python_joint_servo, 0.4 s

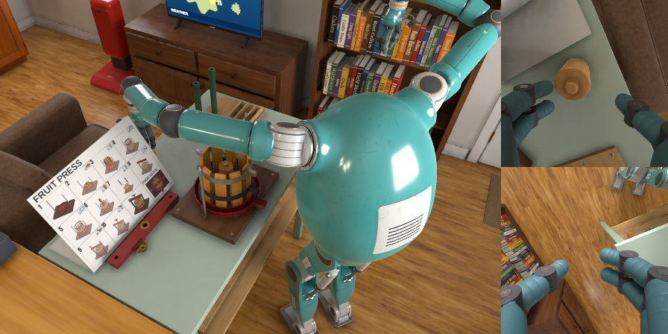R joints 117 100 -80 111 -63 103 114, 359 -361 365, 0 1 -100, -26 96 1, 32, tips 0 -25 146, 12 24 146, -12 25 147. L joints 79 67 -75 45 -81 81 0, 554 520 99, -1 -1 -100, 99 10 -1, 64, tips 0 41 145, 12 -40 147, -12 -40 147. Torso joints 474. Base. Camera -649 674 1129, 63 -31 -71, -44 -90 0
right.servo_j([2.037, 1.737, -1.397, 1.944, -1.096, 1.797, 1.996])
right.gripper.move(0.032)
right.move_thumb(0.000, -0.025, 0.146)
right.move_index(0.012, 0.024, 0.146)
right.move_middle(-0.012, 0.025, 0.147)
left.servo_j([1.376, 1.162, -1.317, 0.786, -1.414, 1.410, 0.008])
left.gripper.move(0.064)
left.move_thumb(0.000, 0.041, 0.145)
left.move_index(0.012, -0.040, 0.147)
left.move_middle(-0.012, -0.040, 0.147)
torso.move(0.474)
base.move(0.000, 0.000, 0.000)

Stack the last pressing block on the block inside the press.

right.move_thumb(0.000, -0.026, 0.146)
right.move_middle(-0.012, 0.024, 0.147)
left.servo_j([1.334, 1.217, -1.315, 0.900, -1.411, 1.372, 0.057])
left.gripper.move(0.065)
left.move_thumb(0.000, 0.042, 0.146)
